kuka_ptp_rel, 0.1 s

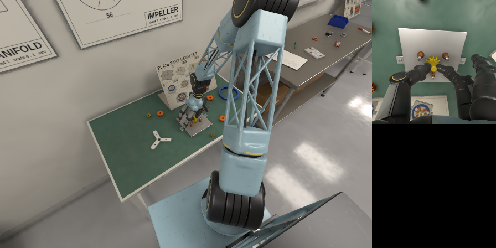R joints 37 39 20 118 -19 28 -103, 594 -173 58, -1 8 -100, -16 98 8, 7, tips 0 -17 175, 30 96 176, 0 13 178, -30 96 176. Torso joints 574. Camera 8 170 868, 55 -27 -79, -44 -90 0

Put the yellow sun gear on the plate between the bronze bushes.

GRIP(0.0)
SET_thumb({thumb_x 0.0, thumb_y -21.5, thumb_z 11.7})
SET_middle({middle_x 0.0, middle_y 30.1, middle_z 22.9})
